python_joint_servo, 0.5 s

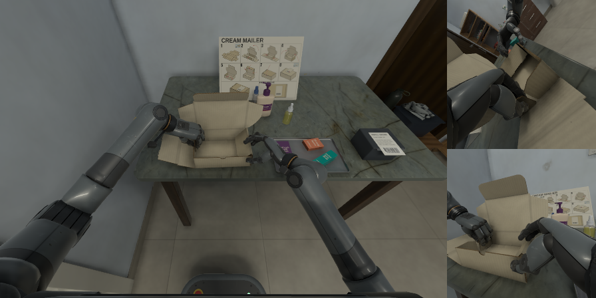R joints -6 24 -16 118 50 -33 18, 543 -94 822, 24 76 -60, 92 1 39, 56, tips 17 17 124, 27 83 125, 6 95 124, -16 86 120. L joints 31 33 -24 91 75 -71 -66, 610 112 788, 26 -12 -96, 2 99 -12, 0, tips 17 -36 123, 24 -50 123, 6 -51 124, -13 -52 120. Torso joints 582. Base. Head 0 50. Camera 122 0 1333, 65 0 -76, 0 -100 0
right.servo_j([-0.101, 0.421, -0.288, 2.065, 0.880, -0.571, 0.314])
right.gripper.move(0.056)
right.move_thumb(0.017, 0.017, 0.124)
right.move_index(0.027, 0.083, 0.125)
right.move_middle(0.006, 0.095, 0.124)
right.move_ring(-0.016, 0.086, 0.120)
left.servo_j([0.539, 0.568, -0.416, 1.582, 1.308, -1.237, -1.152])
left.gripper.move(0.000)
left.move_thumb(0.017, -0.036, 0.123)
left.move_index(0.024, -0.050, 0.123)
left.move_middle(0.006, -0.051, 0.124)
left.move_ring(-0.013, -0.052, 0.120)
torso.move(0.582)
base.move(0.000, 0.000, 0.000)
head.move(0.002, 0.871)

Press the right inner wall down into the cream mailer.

right.servo_j([-0.077, 0.420, -0.296, 2.020, 0.899, -0.603, 0.332])
right.gripper.move(0.034)
right.move_thumb(0.017, 0.024, 0.123)
right.move_index(0.026, 0.080, 0.124)
right.move_middle(0.006, 0.089, 0.125)
right.move_ring(-0.016, 0.082, 0.121)
left.servo_j([0.553, 0.605, -0.380, 1.659, 1.334, -1.297, -1.085])
left.gripper.move(0.011)
left.move_thumb(0.017, -0.029, 0.123)
left.move_index(0.025, -0.060, 0.123)
left.move_middle(0.006, -0.059, 0.124)
left.move_ring(-0.014, -0.061, 0.120)
torso.move(0.581)
head.move(0.002, 0.869)
